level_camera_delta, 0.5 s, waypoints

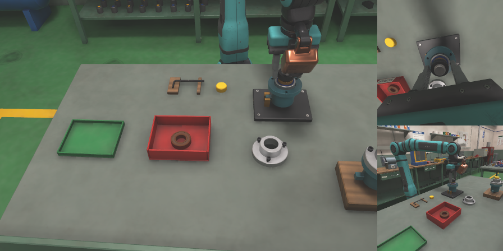R 210 543 678, 0 100 0, 100 0 -4, 49. Camera 662, -5 73 68, 100 7 0

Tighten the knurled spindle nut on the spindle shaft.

R500500500499356500500
